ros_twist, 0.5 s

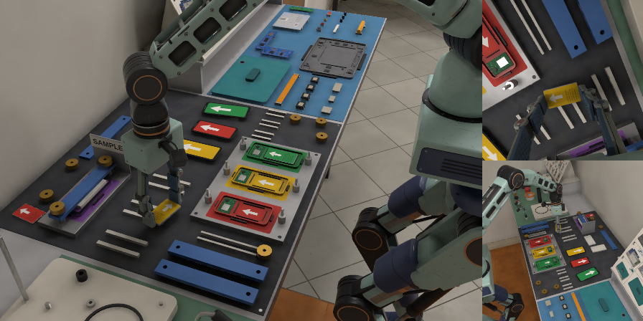R 534 347 823, 1 0 -100, 25 97 0, 63. Base. Camera 141 936 1477, 28 -73 -62, -93 -36 0

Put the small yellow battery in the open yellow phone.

twist: {linear: {x: -0.123, y: -0.130, z: 0.071}, angular: {x: 0.00, y: 0.00, z: 1.47}}
gripper: {position: 0.057}
cmd_vel: {linear: {x: 0.000, y: 0.000}, angular: {z: 0.000}}
